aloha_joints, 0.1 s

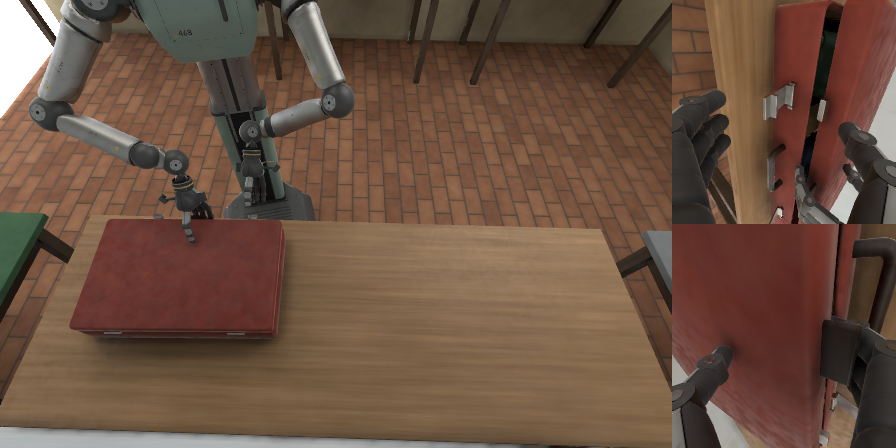R joints 31 47 -70 112 -32 -63 -62, 481 -173 124, 51 0 -86, -84 22 -50, 84, tips 0 -57 145, 23 42 146, 0 45 146, -23 55 146. L joints 55 19 -137 110 56 -74 -113, 399 14 118, 69 -18 -70, 68 -18 71, 102, tips 0 61 145, 23 -59 147, 0 -59 147, -23 -60 147. Torso joints 935. Base. Camera 1129 145 1100, -50 12 -86, 22 98 1
[0.968, 0.340, -2.385, 1.920, 0.972, -1.293, -1.966, 0.81, 0.000, 0.061, 0.145, 0.023, -0.059, 0.147, 0.000, -0.059, 0.147, -0.023, -0.060, 0.147, 0.534, 0.827, -1.228, 1.961, -0.558, -1.095, -1.075, 0.67, 0.000, -0.057, 0.145, 0.023, 0.042, 0.146, 0.000, 0.045, 0.146, -0.023, 0.055, 0.146, 0.935, 0.000, 0.000, 0.000]

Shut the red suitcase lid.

[0.969, 0.342, -2.381, 1.923, 0.968, -1.295, -1.967, 0.81, 0.000, 0.061, 0.145, 0.023, -0.059, 0.146, 0.000, -0.059, 0.146, -0.023, -0.059, 0.147, 0.529, 0.828, -1.253, 1.943, -0.527, -1.070, -1.094, 0.93, 0.000, -0.057, 0.145, 0.023, 0.086, 0.137, 0.000, 0.079, 0.140, -0.023, 0.055, 0.146, 0.934, 0.000, 0.000, 0.000]
